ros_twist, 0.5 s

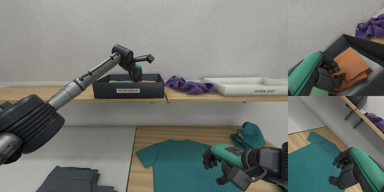R 448 -163 985, 15 6 -99, 92 36 16, 30, tips 15 24 125, 21 69 125, 4 69 126, -13 70 121, -28 72 109. L 763 131 1199, 34 -2 -94, -94 7 -34, 17, tips 15 -31 124, 21 -63 125, 4 -63 125, -13 -63 122, -28 -65 109. Base. Head 8 12. Camera 151 13 1339, 94 14 -33, 14 -99 -2

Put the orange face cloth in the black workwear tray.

right_twist: {linear: {x: 0.000, y: 0.000, z: 0.000}, angular: {x: 0.00, y: 0.00, z: 0.00}}
right_gripper: {position: 0.030}
right_thumb: {thumb_x: 0.000, thumb_y: 0.000, thumb_z: 0.000}
right_index: {index_x: 0.000, index_y: 0.000, index_z: 0.000}
right_middle: {middle_x: 0.000, middle_y: 0.000, middle_z: 0.000}
right_ring: {ring_x: 0.000, ring_y: 0.000, ring_z: 0.000}
right_little: {little_x: 0.000, little_y: 0.000, little_z: 0.000}
left_twist: {linear: {x: -0.001, y: -0.004, z: 0.001}, angular: {x: 0.00, y: 0.00, z: 0.00}}
left_gripper: {position: 0.021}
left_thumb: {thumb_x: -0.001, thumb_y: 0.001, thumb_z: -0.001}
left_index: {index_x: 0.000, index_y: -0.004, index_z: 0.000}
left_middle: {middle_x: 0.000, middle_y: 0.000, middle_z: 0.000}
left_ring: {ring_x: 0.000, ring_y: -0.002, ring_z: 0.000}
left_little: {little_x: 0.000, little_y: 0.000, little_z: 0.000}
cmd_vel: {linear: {x: 0.000, y: 0.000}, angular: {z: 0.000}}
head: {pan: 0.00, tilt: 0.00}
